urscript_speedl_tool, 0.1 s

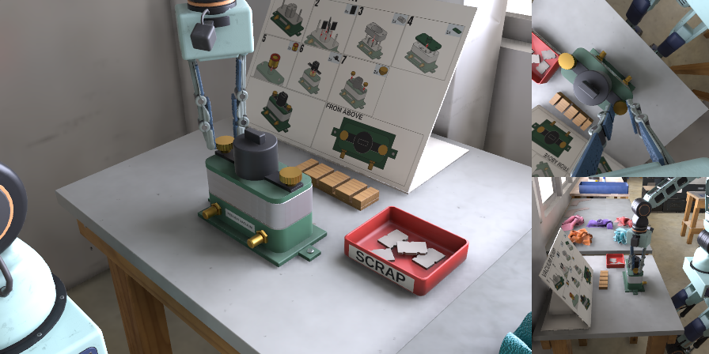R -79 376 761, 0 100 0, -98 0 -20, 28. Camera 513, -2 51 86, 100 5 0

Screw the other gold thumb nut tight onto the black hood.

speedl(in_tool([0.000, 0.000, 0.000, 0.00, 0.00, 0.00]), a=5)
rq_move(220)
